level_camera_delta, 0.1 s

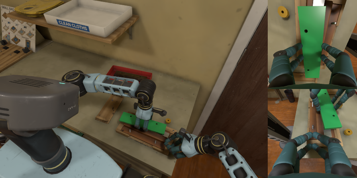R 137 673 309, -65 69 32, 45 0 90, 0, tips 18 -6 131, 19 8 130, -19 6 130, -19 -7 131. L 34 667 419, 0 100 0, -36 0 -93, 47, tips 18 30 131, 19 -33 131, -19 -32 131, -19 31 131. Base. Camera 1538, -2 72 69, 100 2 0

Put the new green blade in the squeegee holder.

R500500500500500500501t500502499i500497498m500497499r500503499 L513501484500510500485t500481495i500530491m500530491r500471490 B500500500
